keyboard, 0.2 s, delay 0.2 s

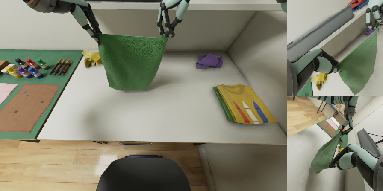R 74 146 309, 0 100 -1, -98 0 18, 0, tips 7 43 101, 16 26 98, 3 48 107. L -140 153 309, 28 96 0, -21 6 -98, 0, tips 12 -34 106, 19 -43 106, 3 -42 106. Base. Head 0 41. Camera 1222, 0 85 53, 100 0 0

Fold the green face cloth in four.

R> a21 w5 q1 L> a20 f4 w6 e1 j1
